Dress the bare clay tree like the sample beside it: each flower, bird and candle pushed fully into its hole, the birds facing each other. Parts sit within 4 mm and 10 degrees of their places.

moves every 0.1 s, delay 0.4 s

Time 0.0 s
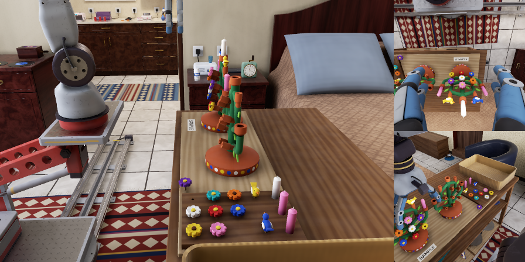C525 R483533532500600500497500600126t518426647i518574647m482574647r482426647e395453502

hold
B500498500
B500493500
B500484500
B500476500
B499467500
B499460499
B500453499
B500447499
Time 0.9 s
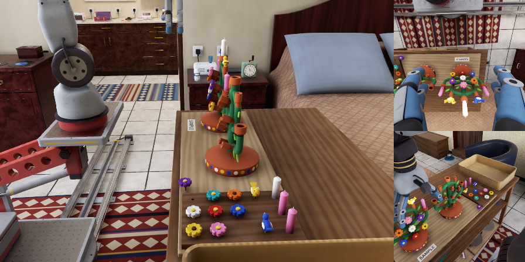C525 R483533528500600500497500600126t518426647i518574647m482574647r482426647e395453497

B499442500
B499437500
B500432500
B499428499
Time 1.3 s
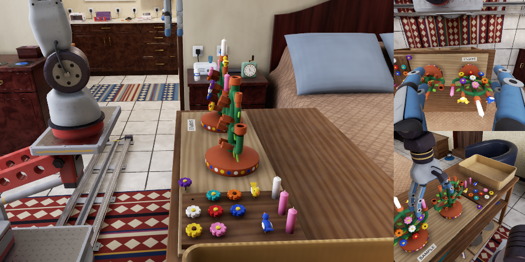C525 R484533511500600500497500600126t518426647i518574647m482574647r482426647e396453479

B499426499
B499424499
B500423499
B500423499
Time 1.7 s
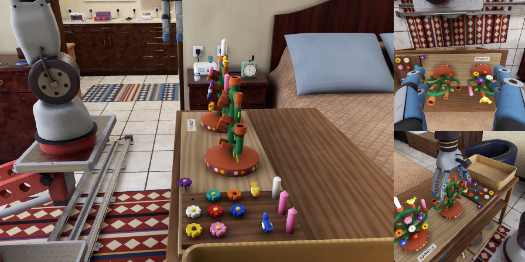C525 R485533485500600500497500600126t518426647i518574647m482574647r482426647e397453452

B500424499
B499426500
B499428500
B500432499
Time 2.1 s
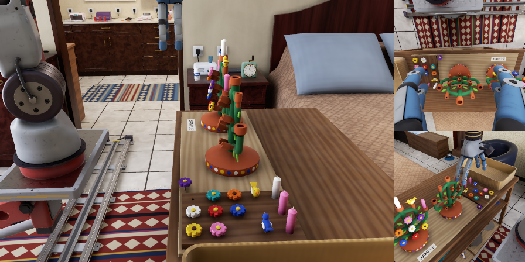C525 R486533453500600500497500600126t518426647i518574647m482574647r482426647e398453421

B500436499
B499441499
B500447500
B500453500
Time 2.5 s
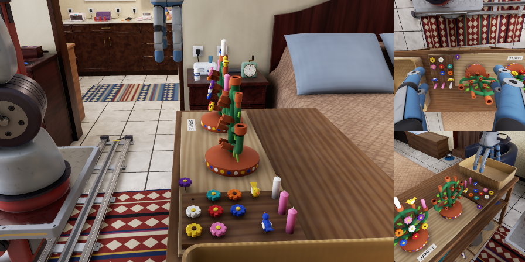C525 R486533423500600500497500600126t518426647i518574647m482574647r482426647e398453391

B500460500
B500468499
B500476499
B500484500
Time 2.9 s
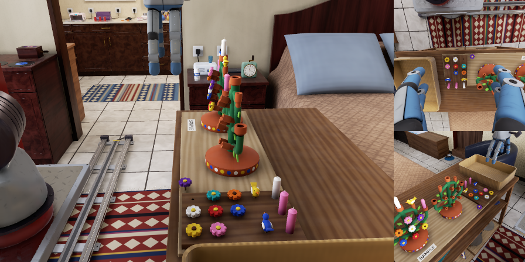C525 R488533400500600501498499600126t518426647i518574647m482574647r482426647e399453369

B500492500
hold
hold
hold
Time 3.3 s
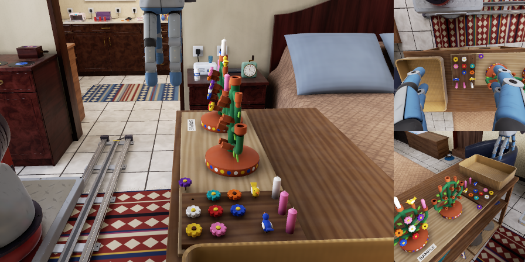C525 R488533387500600501498499600126t518426647i518574647m482574647r482426647e399453358

hold
hold
R508506502t500502500i500498500m500498500r500502500
R518513505500499500500t500506500i500494500m500494500r500506500
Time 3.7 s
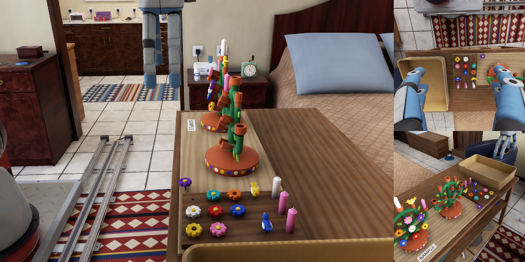C525 R488533386500600500498500600126t518426647i518574647m482574647r482426647e399453358

R530522508500498500500t500509500i500491500m500491500r500509500
R538527510500497500500t500510500i500490500m500490500r500510500
R544532512500495500500t500509500i500490500m500490500r500510500
R544533512500494500500t500507500i500490500m500490500r500510500
R544533512500495499500t500506500i500489500m500489500r500511500
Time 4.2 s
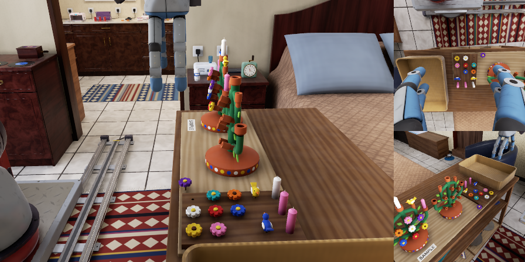C525 R492537387500600500497500600123t518430647i518569647m482569647r482431647e407453360

R544534512500495499500t500505500i500489500m500489500r500511500
R544534512500495499500t500506500i500489500m500489500r500511500
R543535512500495500500t500507500i500489500m500489500r500511500
R542536511500494500500t500508500i500489500m500489500r500511500
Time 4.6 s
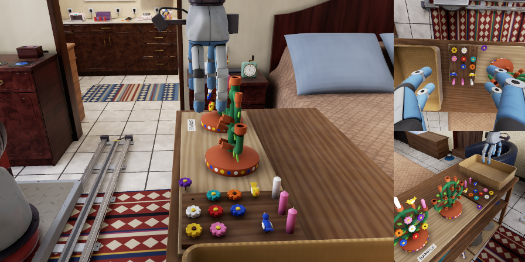C525 R510549392499600500490500600099t518441647i518557647m482557647r482443647e428455367

R542537511500494499500t500508500i500489500m500489500r500511500
R541537511500495499500t500509500i500488500m500488500r500512500
R541538511501495499500t500509500i500488500m500488500r500512500
R539540510501495499500t500509500i500488500m500488500r500512500
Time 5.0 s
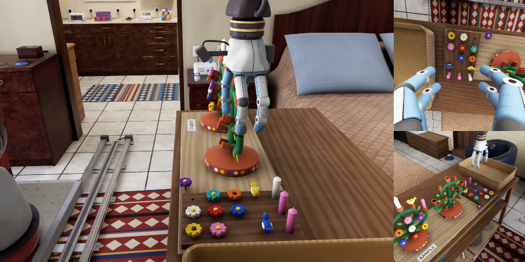C525 R527563397499600500483500599079t518449647i518544647m482544647r482456647e448462373

R536542510500495499500t500509500i500494500m500494500r500506500
R528541508500496499500t500510500i500495500m500495500r500505500
R521538506500497499500t500511500
R511528503t500503499i500495499m500495499r500505499
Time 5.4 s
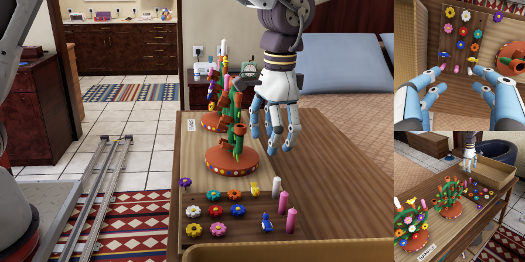C525 R544579401499600500476500597054t518460647i518531647m482531647r482469647e467473378

R505521502t500510497i500484495m500484495r500516495
R501512500t500503500i500500499m500500499r500500499
R500508500500500500500t500505499i500496499m500496499r500504499
Rt500499501i500508502m500508502r500492502
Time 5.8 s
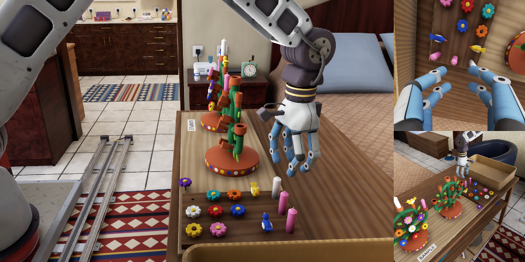C525 R555595404500600500471500596036t518472647i518524647m482524647r482476647e478483382

R500501500
Rt500499501
hold
hold
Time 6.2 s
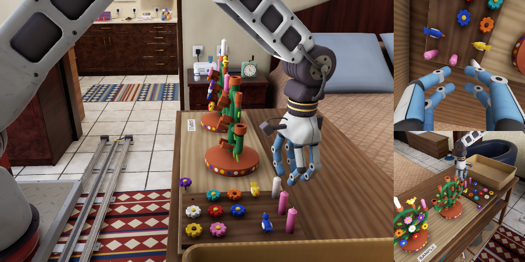C525 R556600404500600500471500596025t518477646i518518645m482518645r482482645e480485382

R498509495
R497518491
R497526489
R498526492
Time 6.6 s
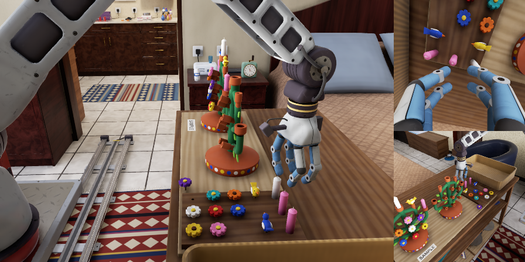C525 R556600404500600500471500596031t518476647i518523646m482523646r482477646e480485382

R499521495501499500500
R499514498
hold
hold
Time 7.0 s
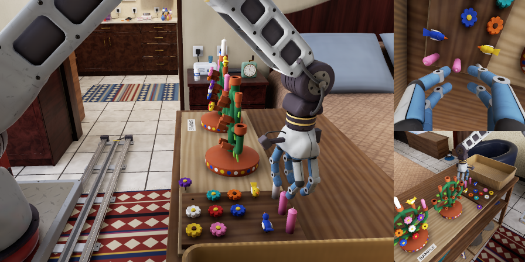C525 R555609400500600500471500596031t518476647i518523646m482523646r482477646e483488382

hold
R501500500t500504500i500497500m500497500r500503500
Rt500507500i500494500m500494500r500506500
Rt500510500i500490500m500490500r500510500
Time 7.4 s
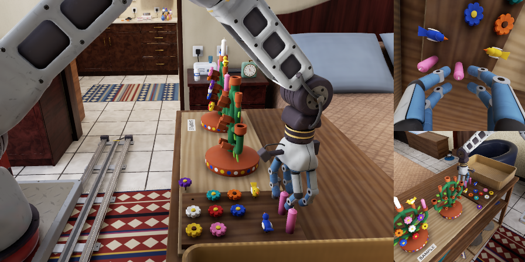C525 R554612400500600501470499595031t518476647i518523646m482523646r482477646e484489381

hold
Rt500504498i500494498m500494498r500506498
Rt500508496i500488495m500489495r500511495
Rt500513494i500481491m500483492r500517492
Rt500513495
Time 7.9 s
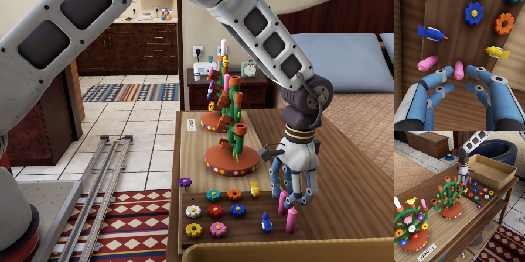C525 R555612400500600501470499595016t518484647i518517646m482517646r482483646e484489381

R500495500t500513495
R500486500i500482493
R500472504
R500460511500497500500
